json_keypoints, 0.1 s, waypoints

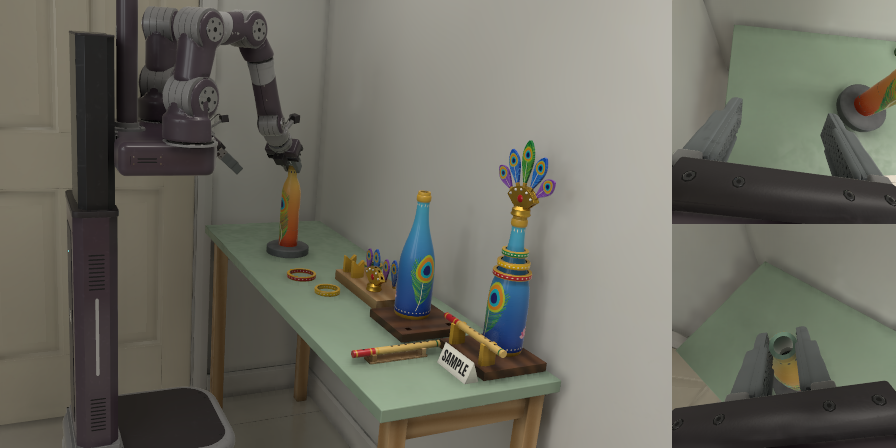R 435 101 970, 53 56 -64, 73 -68 0, 26. L 329 343 924, 73 -11 -67, -14 -99 1, 82. Base. Camera -324 -1879 1356, 41 88 -25, 91 -40 7
{"right": {"points": [372.3, 33.9, 1046.6, 418.6, 117.0, 969.8, 452.3, 85.3, 969.7]}, "left": {"points": [241.8, 356.2, 1004.9, 322.3, 292.8, 924.4, 336.4, 393.4, 923.4]}, "base": [0.0, 0.0, 0.000]}

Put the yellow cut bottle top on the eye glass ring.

{"right": {"points": [372.4, 34.3, 1046.6, 412.8, 122.5, 969.5, 458.1, 79.8, 969.5]}, "left": {"points": [241.8, 355.7, 1005.2, 322.2, 292.1, 924.7, 336.5, 392.7, 923.7]}, "base": [-1.0, 0.8, 0.000]}
